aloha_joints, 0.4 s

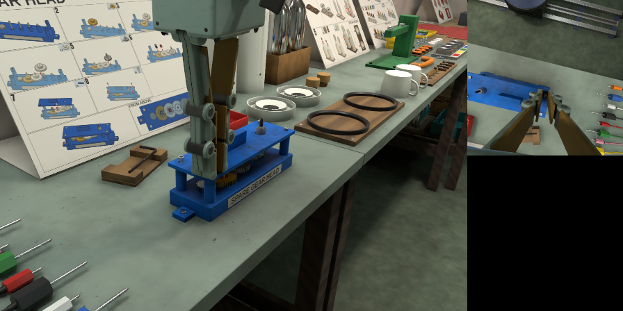R joints -27 59 92 0 30 -160, 787 384 91, 0 0 -100, -12 99 0, 14. Torso joints 233. Base. Camera 464 774 331, 53 -73 -42, -80 -60 4
[-0.470, 1.029, 1.599, -0.005, 0.516, -2.789, 0.08, 0.233, 0.000, 0.000, 0.000]

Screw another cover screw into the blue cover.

[-0.467, 1.028, 1.603, 0.011, 0.511, -2.804, 0.04, 0.233, 0.000, 0.000, 0.000]
